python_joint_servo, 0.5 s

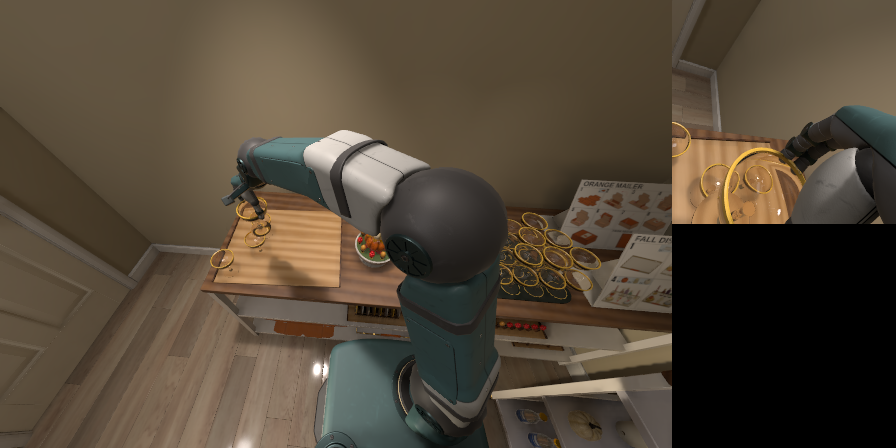R joints -50 17 95 31 0, 434 462 400, 0 1 -100, 65 76 1, 75, tips 15 1 124, 21 91 126, 4 90 125. Torso joints 671. Base. Camera 16 181 858, 63 6 -77, 10 -99 0
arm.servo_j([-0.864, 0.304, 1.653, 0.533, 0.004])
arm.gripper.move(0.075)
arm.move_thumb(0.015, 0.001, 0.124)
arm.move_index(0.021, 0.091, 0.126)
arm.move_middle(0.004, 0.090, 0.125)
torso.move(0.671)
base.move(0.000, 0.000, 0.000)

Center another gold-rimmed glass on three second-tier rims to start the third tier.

arm.servo_j([-0.684, 0.060, 1.938, 0.502, 0.000])
arm.gripper.move(0.061)
arm.move_thumb(0.016, 0.019, 0.125)
arm.move_index(0.021, 0.079, 0.126)
arm.move_middle(0.004, 0.085, 0.125)
